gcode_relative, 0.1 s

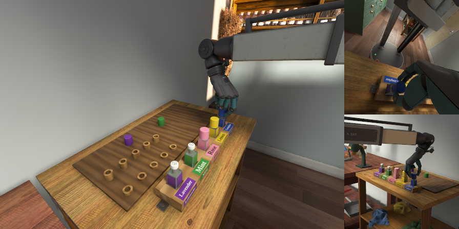R 621 -145 99, 13 -7 -99, -88 44 -15, 34, tips 15 23 122, 24 72 123, 6 73 123, -8 32 78, -18 32 70. Camera 498 428 367, 47 -75 -46, -85 -52 -2

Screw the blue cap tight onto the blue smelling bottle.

G91 G1 X0.0 Y0.0 Z0.0 A0.0 B0.0 C0.0 S25.6
M100 (thumb) 0.0 0.9 0.0
M100 (index) 0.0 -2.5 0.0
M100 (middle) 0.0 -1.8 0.1
